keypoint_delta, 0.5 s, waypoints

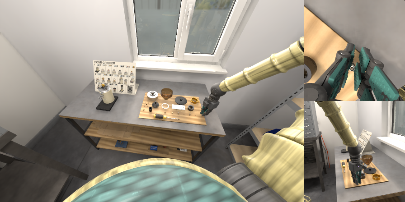R 411 620 497, 0 100 1, 29 1 -96, 11. Camera 666, 0 70 71, 100 0 0

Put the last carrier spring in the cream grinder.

R500486499501499496498499505
